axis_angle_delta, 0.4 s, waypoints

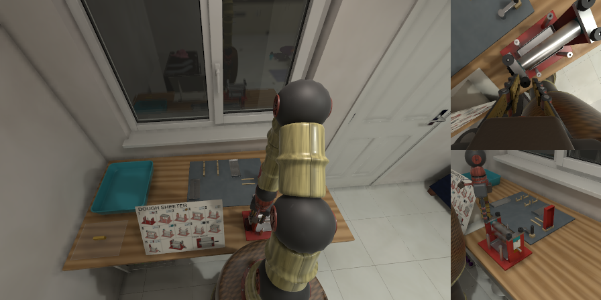R 290 -154 183, 0 0 -100, -81 -58 0, 31. Base. Camera 46 153 1094, 60 -31 -74, -46 -89 0

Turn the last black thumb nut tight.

position: 0.2 0.0 0.0; rotation: -0.06 0.12 -0.99 0.5; gripper: 0.0
base: 0.0 0.0 0.0
